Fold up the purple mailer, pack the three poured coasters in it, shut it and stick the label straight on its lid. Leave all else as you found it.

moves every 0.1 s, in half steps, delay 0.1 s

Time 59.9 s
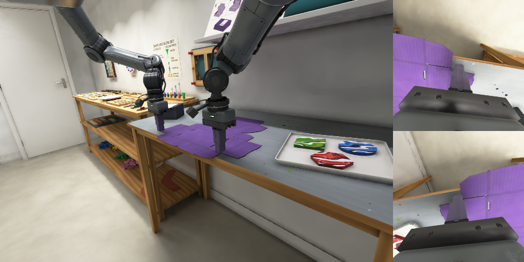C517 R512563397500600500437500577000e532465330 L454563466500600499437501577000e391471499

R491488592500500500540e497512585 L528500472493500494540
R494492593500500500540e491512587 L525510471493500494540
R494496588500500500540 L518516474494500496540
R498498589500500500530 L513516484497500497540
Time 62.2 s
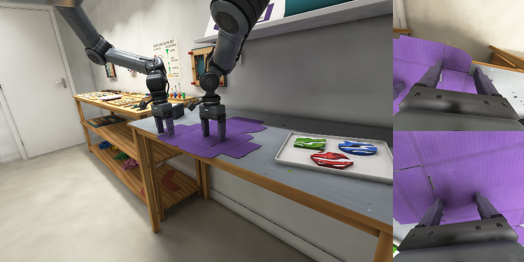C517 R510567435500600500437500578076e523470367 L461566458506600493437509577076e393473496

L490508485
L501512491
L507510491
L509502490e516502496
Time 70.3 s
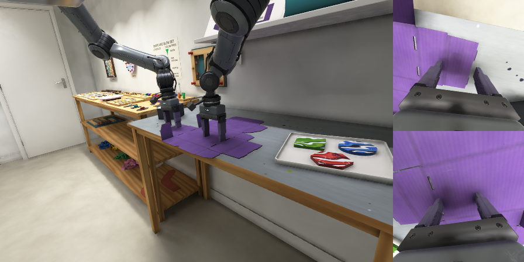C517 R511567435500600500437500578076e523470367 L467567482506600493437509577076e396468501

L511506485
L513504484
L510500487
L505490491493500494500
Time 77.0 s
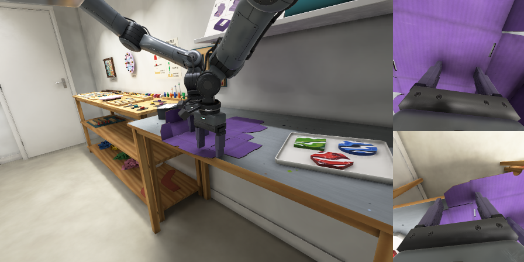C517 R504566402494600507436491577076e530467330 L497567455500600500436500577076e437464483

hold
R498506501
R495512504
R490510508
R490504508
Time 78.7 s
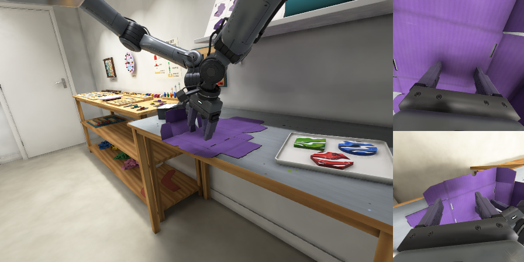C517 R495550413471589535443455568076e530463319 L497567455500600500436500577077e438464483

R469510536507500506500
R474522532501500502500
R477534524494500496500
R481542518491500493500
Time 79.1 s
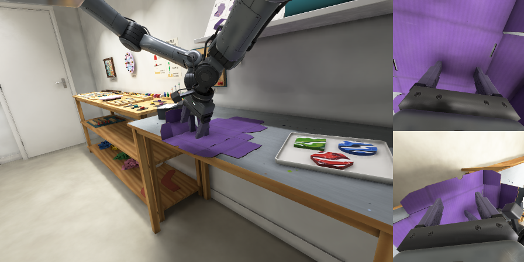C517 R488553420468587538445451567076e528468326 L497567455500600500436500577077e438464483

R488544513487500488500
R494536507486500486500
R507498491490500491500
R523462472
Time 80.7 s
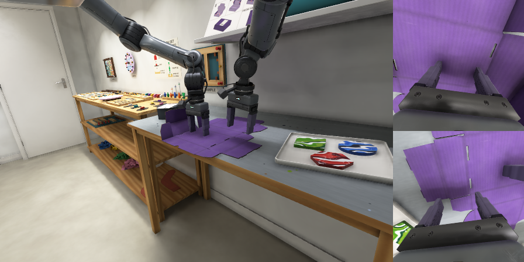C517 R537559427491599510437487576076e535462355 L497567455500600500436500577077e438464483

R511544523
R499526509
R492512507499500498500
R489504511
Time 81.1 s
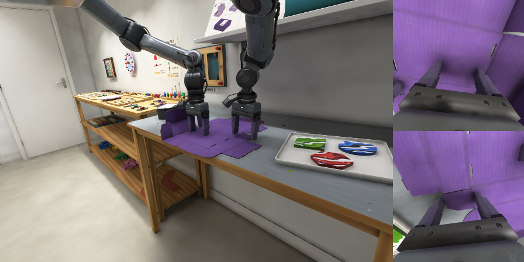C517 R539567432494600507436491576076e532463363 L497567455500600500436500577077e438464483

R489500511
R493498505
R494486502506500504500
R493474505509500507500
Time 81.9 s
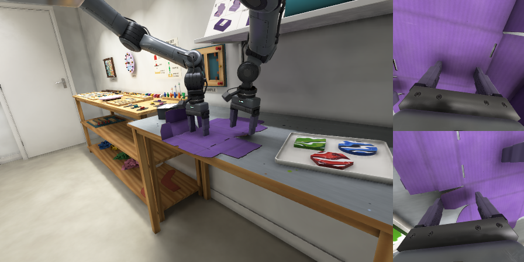C517 R537560434488598515437481576077e534462357 L497567455500600500436500577077e438464483

R465456537527498524500
R459464544527498524500
R454482548523500519500
R456502547518500512500
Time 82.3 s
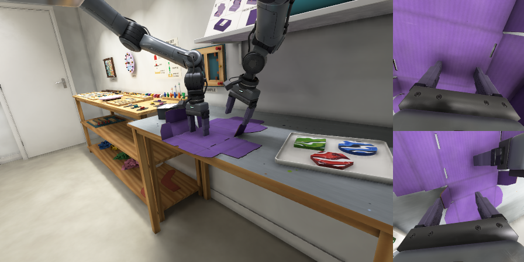C517 R532549440474591531442459570077e536461350 L497567455500600500436500577077e437464483

R460522541512498508500
R469538531
R474540526499500498500
R480540521493500492500
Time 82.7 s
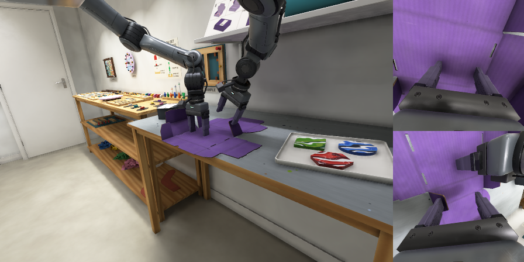C517 R524553450468587538444451567076e531466357 L497567455500600500436500577077e438464483

R486544514487500490500e484502547
R494536507485500489500
R507498491490500491500
R521460472496500495500
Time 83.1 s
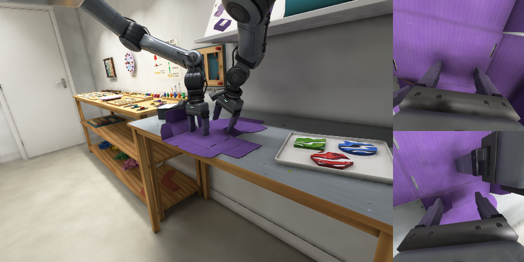C517 R521560453474592530441460571076e529466365 L497567455500600500436500577077e438464483

R540458450493500494500
R543474440488500492500
R515490430487500490500
R484500422490500491500
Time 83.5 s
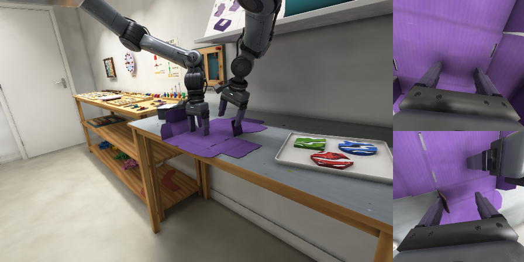C517 R529553442481595524439469573076e534462354 L497567455500600500436500577077e438464483

R477512414491500493500
R490518414491500493500e507496441
R500522412488500492500
R509524415488500492500
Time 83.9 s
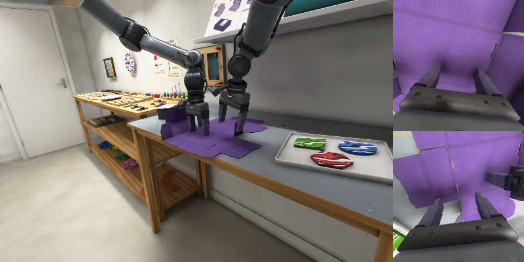C517 R525555426486597518438477575076e535462344 L497567455500600500436500577077e438464483

R522528418490500491500
R531532425491500493500
R527532444491500495500
R518530465494500496500
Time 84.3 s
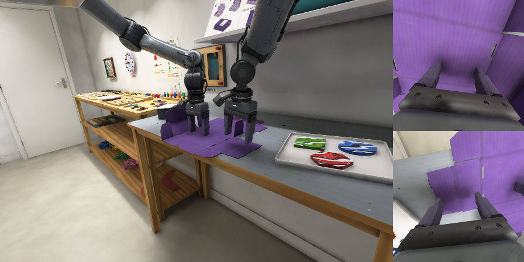C517 R530561408492599510437487576076e535461334 L497567455500600500436500577077e438464483

R510522483497500497500
R506510493
R502504499
hold
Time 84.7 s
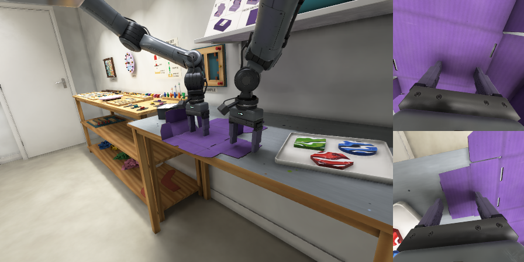C517 R532565404494600507436491577076e535462333 L497567455500600500436500577077e438464483

R499500498
hold
R501494497
R501460497
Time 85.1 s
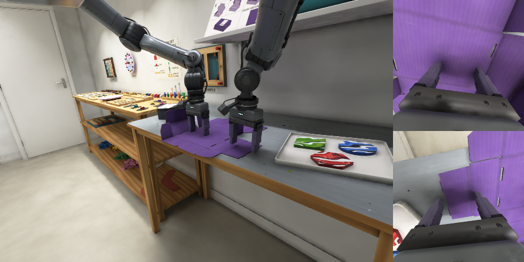C517 R532565404494600507436491577076e535462333 L497567455500600500436500577077e438464483

R497426499e520468486
R485416495
R467428492
R441458487
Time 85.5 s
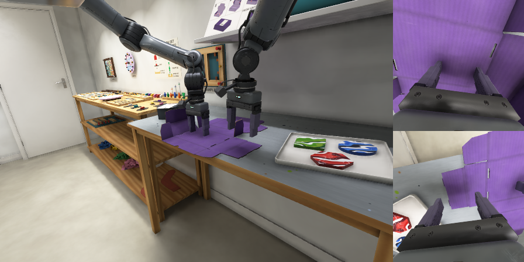C517 R529549403494600507436491577076e538456328 L497567455500600500436500577077e438464483

R419488485
R409508482
R412518485
R433544494
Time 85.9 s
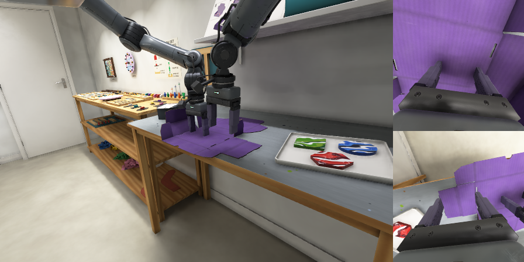C517 R510549400494600507436491577076e535460327 L497567455500600500436500577077e438464483

R456568502
R477576507499502498500e479532519
R488570507
R492550507500500500500
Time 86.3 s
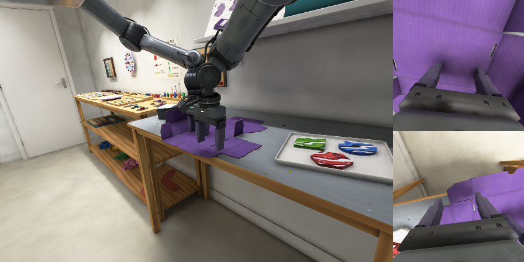C517 R504562401495600507437492577076e531465330 L497567455500600500436500577077e438464483

R494526507
R493510509
R491502510
R489500511
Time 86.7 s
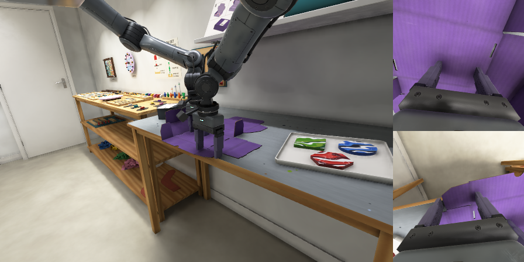C517 R503567403495600506437493577077e529469333 L497567455500600500436500577077e438464483

R494498507
R493486505506500504500
R492474507509500507500
R491462510516500513500
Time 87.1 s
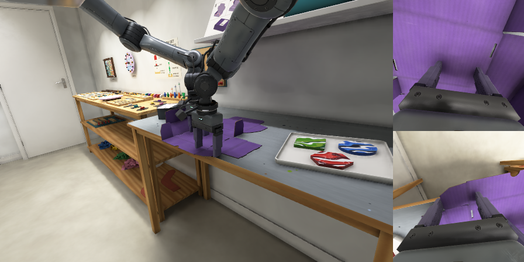C517 R502565404494600507437491577077e529469333 L497567455500600500436500577077e438464483

R486454514522500517500
R482450520525500520500
R475448529526498522500 L497520497500500500500
R467454537527498524500
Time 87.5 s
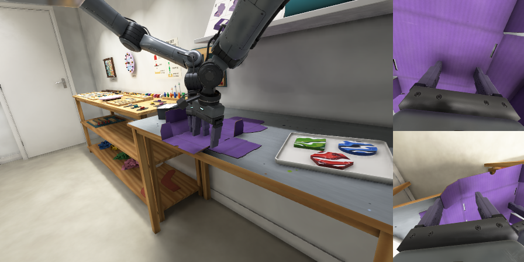C517 R499554407481595524440469574077e531463322 L497567455500600500436500577077e438464483

R466464539526500522500
R465478537521500515500e495500493
R466492539515500511500
R470508538
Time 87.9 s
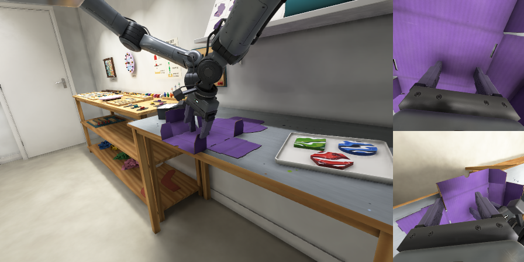C517 R492549415470588537444452568076e530463320 L497567455500600500436500577077e438464483

R474522532
R475534525497500497500
R481544516491500493500
R487546511485500489500
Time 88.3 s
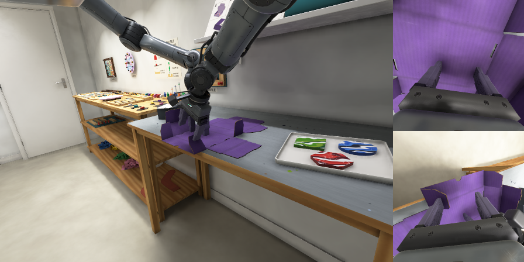C517 R487555422470588537444453568076e528468327 L497567455500600500436500577077e438464483

R496538506484500487500
R509498490490500491500
R522462470
R538458450493500494500e529466469
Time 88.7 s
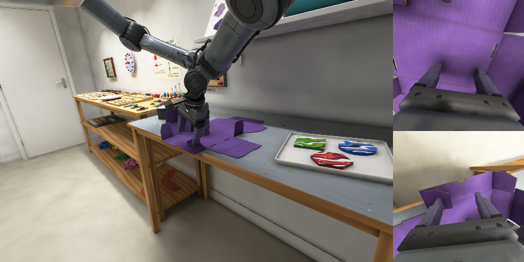C517 R487558422476593529441463572076e526472334 L497567455500600500436500577077e438464483

R550474446488500492500e529466476
R566490472487500490500
R579500499488500492500
R584508506490500491500
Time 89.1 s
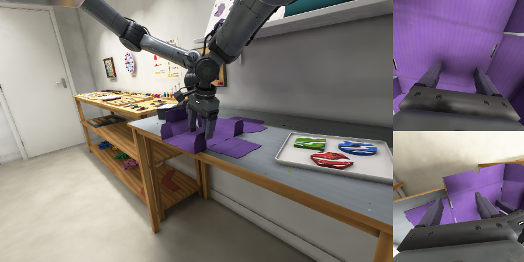C517 R499553415482596522439472574076e531465330 L497567455500600500436500577077e438464483

R586516494490500491500
R583522482488500492500
R580524475488500492500
R573528462491500493500
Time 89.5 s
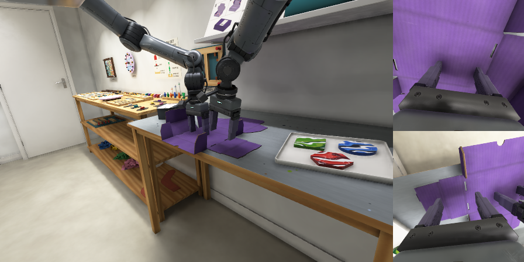C517 R518557413488598514438482576076e534463334 L497567455500600500436500577077e438464483

R568530454491500493500
R550532459493500492500e505492496
R530530473495500493500
R513520484497500497500
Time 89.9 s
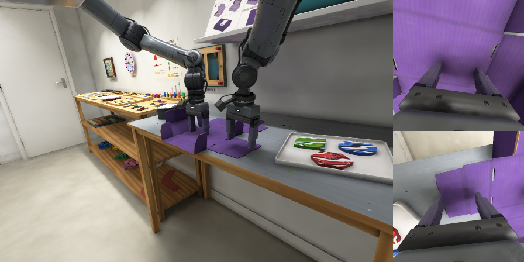C517 R531563405494599508437490577076e535461333 L497567455500600500436500577077e438464483

R503510492497500499500
R499504498
hold
hold
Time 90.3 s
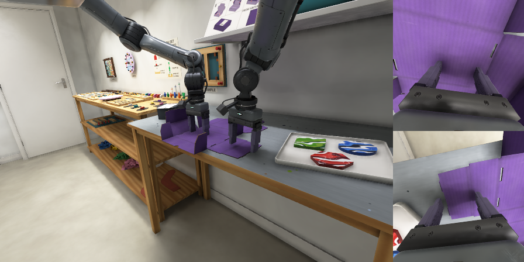C517 R532566404494600507437491577076e535461333 L497567455500600500436500577077e438464483

hold
R497508499
R494514502500502500500
R490510508
R490502513
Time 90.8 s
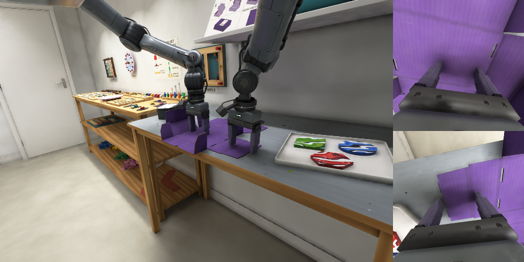C517 R531567404495600507437492578077e534462334 L497567455500600500436500577077e438464483

R490502513
R494498507
R493488505506500504500
R494476507509500507500
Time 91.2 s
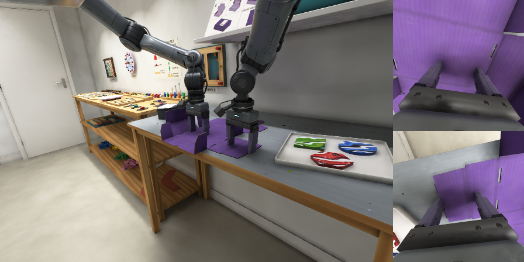C517 R530567406495600506438493578077e534463336 L497567455500600500436500577077e438464483

R491466510513498510500
R486458514519498514500
R479452523524500518500
R474452532528500521500
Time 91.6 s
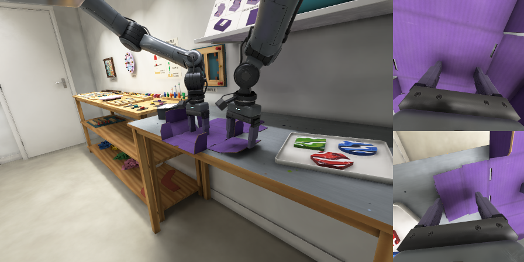C517 R530560406489598513438483577078e535460330 L497567455500600500436500577077e438464483

R464458540528500521500
R459468548525498520500
R456486552520498518500
R457506549515500511500
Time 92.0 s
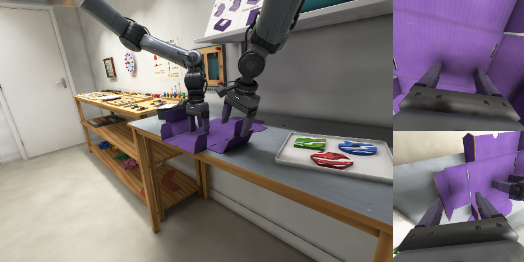C517 R525550412477593529442463572077e536458324 L497567455500600500436500577077e437464483

R465526542502500499500e494522535
R479538523490498491500
R506524489484498487500
R538508450483500485500
